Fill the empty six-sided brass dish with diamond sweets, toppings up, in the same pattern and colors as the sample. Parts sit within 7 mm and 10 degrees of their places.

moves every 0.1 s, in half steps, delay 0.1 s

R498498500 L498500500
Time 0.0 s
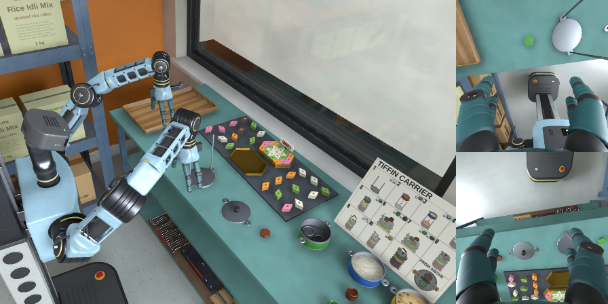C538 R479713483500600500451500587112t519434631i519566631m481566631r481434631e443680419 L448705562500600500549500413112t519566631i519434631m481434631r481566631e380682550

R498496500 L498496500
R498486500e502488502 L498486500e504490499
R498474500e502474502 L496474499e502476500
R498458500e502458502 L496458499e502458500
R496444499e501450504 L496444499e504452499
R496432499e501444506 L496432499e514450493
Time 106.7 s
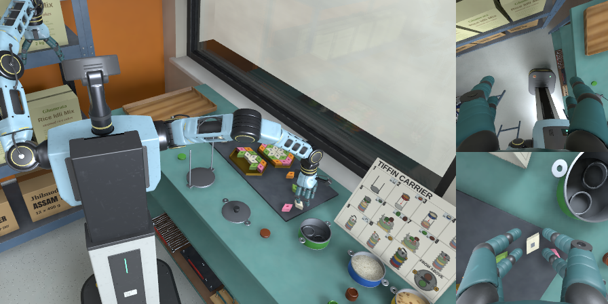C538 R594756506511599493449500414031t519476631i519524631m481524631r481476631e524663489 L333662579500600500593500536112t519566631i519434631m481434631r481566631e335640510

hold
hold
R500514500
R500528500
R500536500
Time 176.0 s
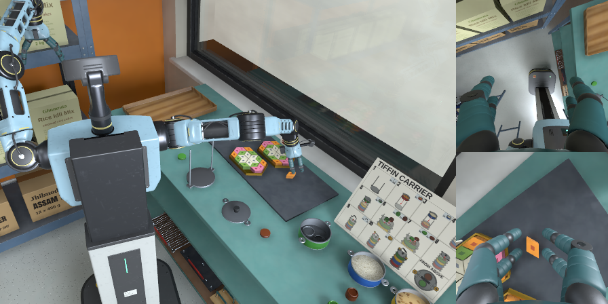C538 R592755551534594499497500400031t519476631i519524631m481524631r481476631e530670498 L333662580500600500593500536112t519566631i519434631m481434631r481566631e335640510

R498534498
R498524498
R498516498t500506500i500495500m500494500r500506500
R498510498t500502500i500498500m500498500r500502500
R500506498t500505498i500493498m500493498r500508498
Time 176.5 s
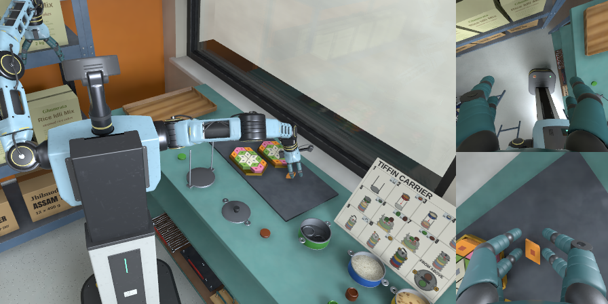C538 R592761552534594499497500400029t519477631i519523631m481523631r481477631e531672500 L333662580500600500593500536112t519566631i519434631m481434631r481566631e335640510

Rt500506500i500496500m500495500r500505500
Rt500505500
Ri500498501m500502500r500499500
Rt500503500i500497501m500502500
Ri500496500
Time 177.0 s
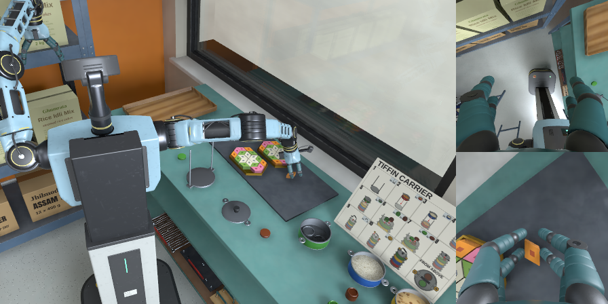C538 R592762552534594499497500400016t519485631i519517631m481521631r481480631e531673501 L333662580500600500593500536112t519566631i519434631m481434631r481566631e335640510

R498498498t500502499i500497499m500494499r500506499
R498490498t500505498i500493497m500488497r500512497
R497478497t500507497i500489495m500484495r500516495
R495464497500510500500
R491456496500520500500e494486490
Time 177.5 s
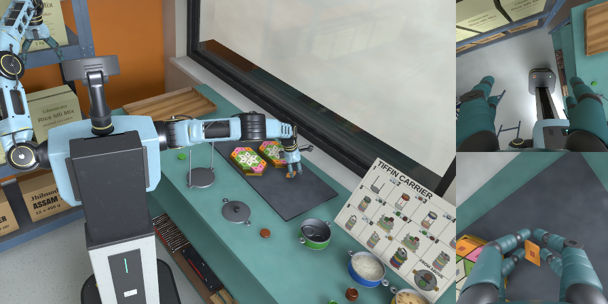C538 R592761552534594499497500400000t519492629i519508628m481519631r481482631e531672500 L333662580500600500593500536112t519566631i519434631m481434631r481566631e335640510

R473462494500528500500i500498499
R454472496500532500500t500496502i500506503m500494499r500505499
R432482493500538500500
R415486496500542500500t500498501i500503501m500492498r500508498
R407486496500546500500t500503499i500496498m500487496r500513496
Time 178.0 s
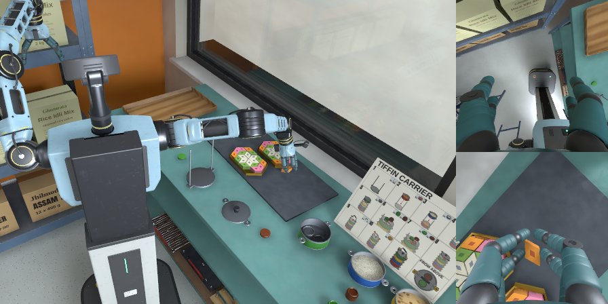C538 R584754551533594492476500403005t519489630i519510629m481520631r481481631e529668499 L333662580500600500593500536112t519566631i519434631m481434631r481566631e335640510

R403488495500548502500t500505498i500493497m500485495r500515495
R403492495500550502500e491480502
R401494495500550502500t500502499
R401498495500550502500t500499501i500502501m500490497r500510497
R401498495500550502500t500496501i500506502m500494498r500505498
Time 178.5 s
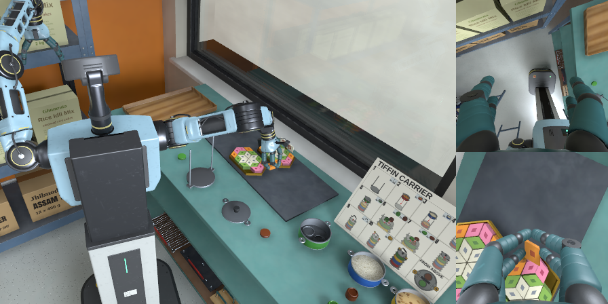C538 R565753550529594482445501416000t519493629i519506627m481519631r481482631e526661499 L333662580500600500593500536112t519566631i519434631m481434631r481566631e335640510

R400502497500550502500t500496501
R402502497500548502500t500500499i500500499m500489497r500510497
R415504496500542502500t500504498i500494497m500485495r500515495e502502511
R433502496500532502500
R458502497500520502500m500486495
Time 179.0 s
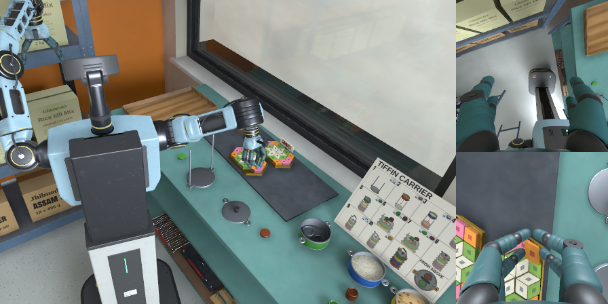C538 R546753550522594473421501438000t519492628i519507627m481519631r481482631e525659501 L333662580500600500593500536112t519566631i519434631m481434631r481566631e335640510

hold
R490500498500504502500i500498500
R497500497t500496502i500506503m500495498r500506498
hold
Rt500498501i500503501m500492497r500508497
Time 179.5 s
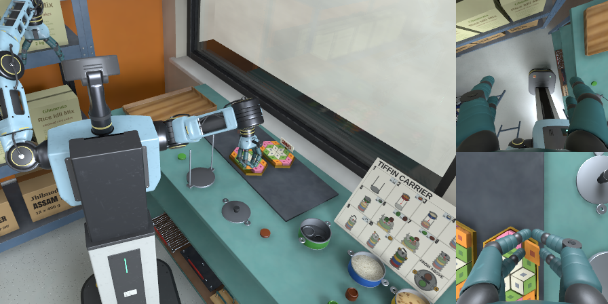C538 R542753550519594472417500444001t519491629i519508628m481520631r481482631e526660501 L333662580500600500593500536112t519566631i519434631m481434631r481566631e335640510

Rt500503499i500496498m500487496r500513496
Rt500505498i500493497m500485495r500514495
R500508498500498500500r500514495
R502518498500494500500t500502499
R503524497t500499501i500501501m500490497r500510497
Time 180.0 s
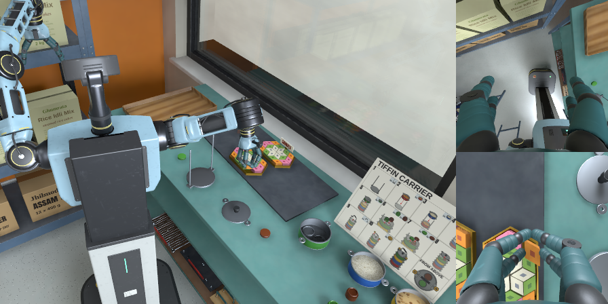C538 R542754550519594472418500443000t519493628i519506627m481519631r481482631e526660501 L333662580500600500593500536112t519566631i519434631m481434631r481566631e335640510

R502522498t500496501i500506502m500494498r500505498
R502514500t500496501
R503508503t500500499i500500499m500489497r500510497
R503504503t500504498i500494497m500485495r500515495
R505502503
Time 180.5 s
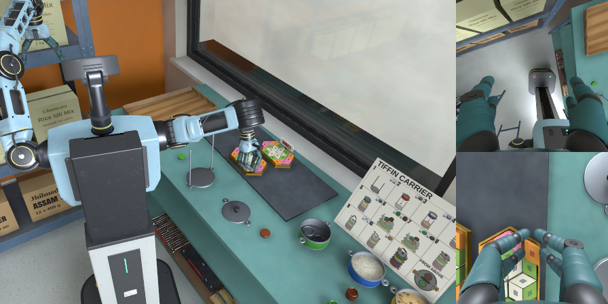C538 R543758550520594472419500442003t519490629i519510628m481519631r481481631e527661503 L333662580500600500593500536112t519566631i519434631m481434631r481566631e335640510

Rm500486495
Rt500501500i500498500r500514495
R500498500t500497501i500503501m500490497r500509497
Rt500489502i500511503m500499499r500501499
Rt500485503i500517504m500504500r500495500
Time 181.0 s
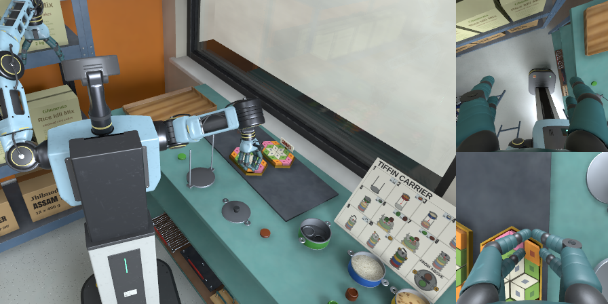C538 R543758551520594472419500442000t519491629i519508628m481519631r481481631e527661504 L333662580500600500593500536112t519566631i519434631m481434631r481566631e335640510

Rt500487502i500515503m500505500r500495500
Rm500505500r500495500
Rm500503500r500497500
Rm500501500r500499500
hold
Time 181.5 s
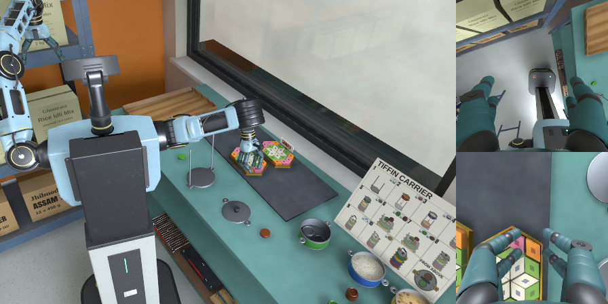C538 R543758551520594472419500442032t519476631i519524631m481525631r481475631e527661504 L333662580500600500593500536112t519566631i519434631m481434631r481566631e335640510

hold
R498494498
R498490498500498500500t500494500i500507500m500506500r500494500
R498482502500490500500t500488500i500512500m500511500r500488500
R497474505500482500500r500489500
R492464519502480500500m500507500
R484454535505484503500
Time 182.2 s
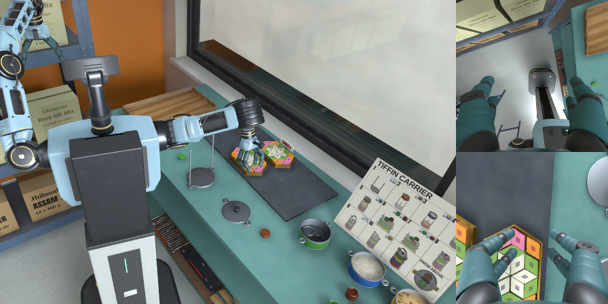C538 R543755552521594473423500437052t519465631i519534631m481534631r481466631e527661503 L333662580500600500593500536112t519566631i519434631m481434631r481566631e335640510

R476442552507486506500
R470434565507488508500e507508508
R466430572509486508500e509514514
R463432576509486508500
R463434578509486508500
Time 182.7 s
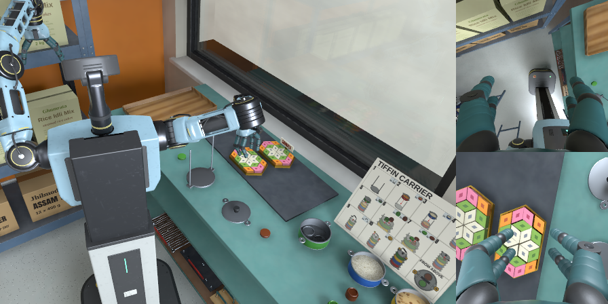C538 R538743564520596480429500429055t519464631i519536631m481536631r481464631e527661504 L333662580500600500593500536112t519566631i519434631m481434631r481566631e335640510

R462438580509486508500
R466448570509488508500
R474460556507490508500
R483476533
hold
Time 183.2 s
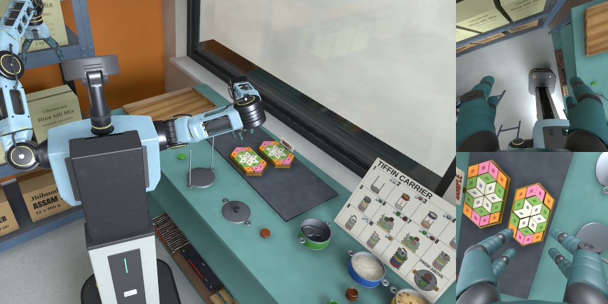C538 R532733579516598486436500423055t519464631i519536631m481536631r481464631e529664510 L333662580500600500593500536112t519566631i519434631m481434631r481566631e335640510

R497494503502498500500
hold
hold
hold
hold
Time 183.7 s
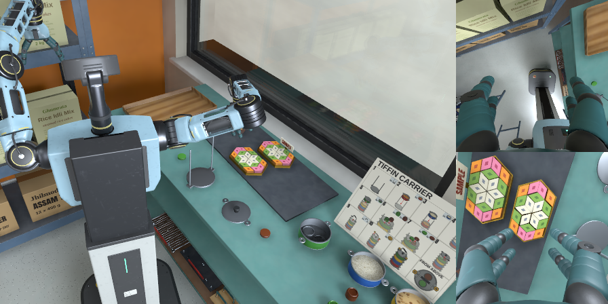C538 R531732580516598487437500423055t519464631i519536631m481536631r481464631e529664512 L333662580500600500593500536112t519566631i519434631m481434631r481566631e335640510

hold
hold
hold
hold
hold
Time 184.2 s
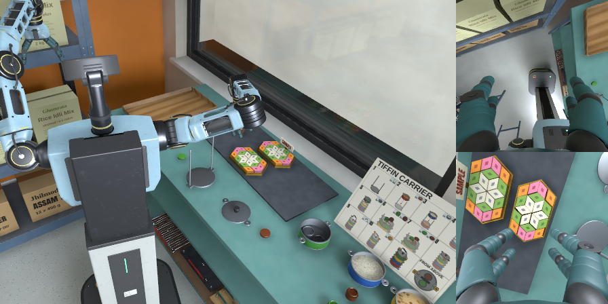C538 R531732580516598487437500423055t519464631i519536631m481536631r481464631e529664512 L333662580500600500593500536112t519566631i519434631m481434631r481566631e335640510

done
